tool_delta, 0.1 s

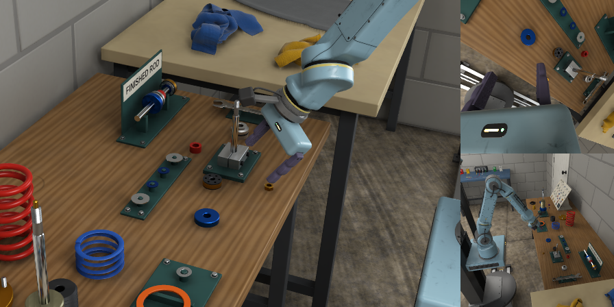R 82 684 1181, -57 82 9, -47 -41 78, 72. Camera 860, 3 51 86, 100 -6 0

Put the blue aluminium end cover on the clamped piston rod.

R499503521497504519500
